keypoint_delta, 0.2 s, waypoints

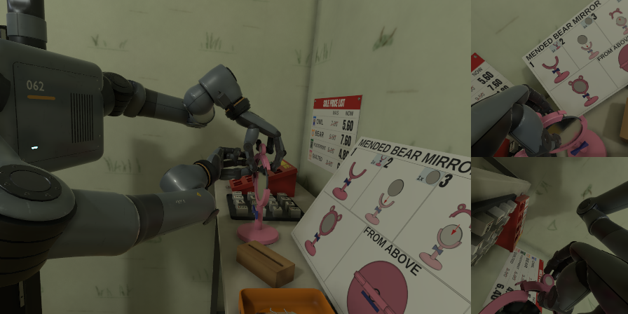R 49 142 724, 96 -7 29, -29 -26 92, 31, tips 17 23 123, 26 70 125, 6 70 125, -14 43 56. L 77 129 656, 7 100 -3, -99 7 -10, 29, tips 17 -24 123, 26 -70 125, 6 -69 124, -13 -40 63. Base. Camera 309, 1 17 99, 100 -7 0

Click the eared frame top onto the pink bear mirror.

R500500500496497513504504486t501510498i500494499m500495499r500499501 L499496500505499500496500499t500501500i500500500m500500500r500500505 B500500500
